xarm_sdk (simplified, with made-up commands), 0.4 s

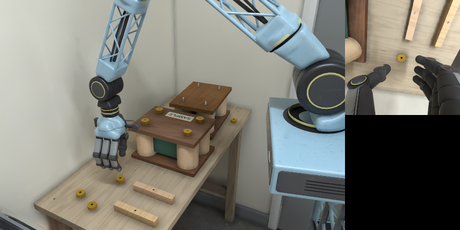R 675 -43 109, -1 3 -100, 9 100 2, 61, tips 0 -43 176, 30 41 178, 0 41 178, -30 41 178. Base. Camera 245 782 754, 23 -86 -47, -97 -24 -3
arm.set_servo_cartesian([675.5, -42.7, 109.4, 178.6, -0.8, 174.7])
arm.set_gripper_position(342)
arm.move_thumb(0.0, -43.1, 176.0)
arm.move_index(30.3, 41.1, 178.0)
arm.move_middle(0.0, 41.5, 178.2)
arm.move_ring(-30.3, 41.0, 178.3)
base.move(0.0, 0.0, 0.0)

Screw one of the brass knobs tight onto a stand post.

arm.set_servo_cartesian([675.5, -44.2, 64.0, 178.5, -0.4, 174.7])
arm.set_gripper_position(343)
arm.move_thumb(0.0, -42.9, 176.1)
arm.move_index(30.3, 41.2, 178.0)
arm.move_middle(0.0, 41.0, 178.2)
arm.move_ring(-30.3, 41.6, 178.3)
base.move(0.1, 0.0, 0.0)
